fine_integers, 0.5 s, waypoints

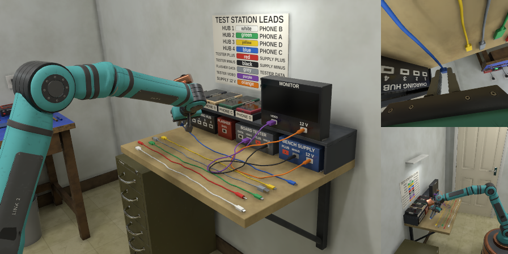R 922 261 66, 26 72 -64, -94 35 1, 15. Camera 67 -878 535, 59 74 -33, 77 -64 -7
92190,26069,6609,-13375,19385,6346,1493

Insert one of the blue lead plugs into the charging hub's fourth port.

92777,23752,9029,-6684,21933,3115,0
